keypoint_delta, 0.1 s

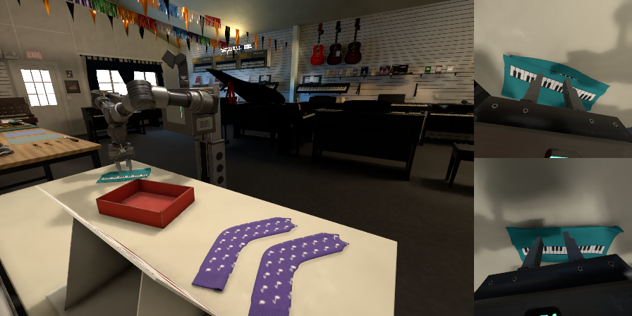R -656 405 1178, 3 99 -15, 92 3 39, 40. L -591 405 1083, -2 100 8, -94 1 -33, 40. Base. Camera 1254, -1 30 95, 100 2 0

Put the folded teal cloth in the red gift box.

R518514500498502507503499490 L482516497499500504503501491 B500500500
